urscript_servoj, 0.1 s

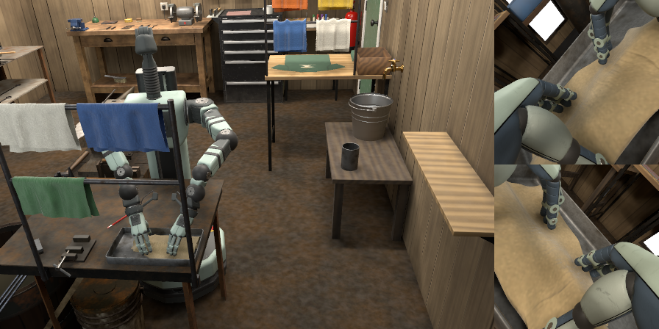R joints 111 -5 26 73 13 -1 1, 634 -2 739, -3 22 -97, 100 9 -1, 81, tips 13 -12 103, 18 86 105, 3 90 105, -10 90 102. L joints 85 25 86 59 44 -3 -77, 652 99 738, -9 -18 -98, -90 43 0, 81, tips 13 11 103, 18 -89 104, 3 -90 105, -11 -90 102. Torso joints 593. Base. Camera 1912 309 1724, -88 4 -47, 7 100 -4
servoj([1.9415, -0.0845, 0.4498, 1.2700, 0.2201, -0.0191, 0.0168]) # right
rq_move(0) # right
set_thumb([0.013, -0.012, 0.103]) # right
set_index([0.018, 0.086, 0.105]) # right
set_middle([0.003, 0.090, 0.105]) # right
set_ring([-0.010, 0.090, 0.102]) # right
servoj([1.4803, 0.4300, 1.4994, 1.0274, 0.7658, -0.0585, -1.3366]) # left
rq_move(0) # left
set_thumb([0.013, 0.011, 0.103]) # left
set_index([0.018, -0.089, 0.104]) # left
set_middle([0.003, -0.090, 0.105]) # left
set_ring([-0.011, -0.090, 0.102]) # left
set_torso([0.593])
set_base([0.000, 0.000, 0.0000])

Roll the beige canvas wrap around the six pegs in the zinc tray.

servoj([1.9400, -0.0849, 0.4493, 1.2686, 0.2195, -0.0180, 0.0159]) # right
set_thumb([0.012, -0.010, 0.104]) # right
set_index([0.018, 0.089, 0.104]) # right
set_middle([0.003, 0.089, 0.105]) # right
set_ring([-0.010, 0.089, 0.102]) # right
servoj([1.4801, 0.4263, 1.4979, 1.0210, 0.7678, -0.0621, -1.3375]) # left
rq_move(2) # left
set_index([0.018, -0.088, 0.104]) # left
set_ring([-0.011, -0.089, 0.102]) # left
